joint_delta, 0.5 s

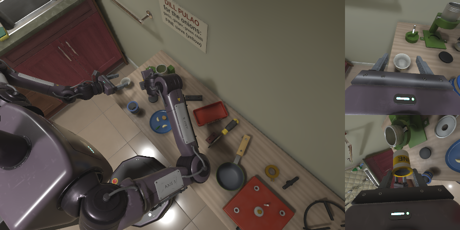R joints 49 21 -49 101 -72 -28 -8, 492 88 203, 24 62 -75, -45 -61 -65, 56. L joints 18 81 -79 118 33 -23 -115, 459 303 68, 86 -12 -50, -14 -99 0, 78. Torso joints 828. Base. Camera 237 -373 952, 24 32 -92, 62 -78 -11

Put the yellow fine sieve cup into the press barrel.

R610487435436501556763491 L500502500502499499500500 T499 B500500500
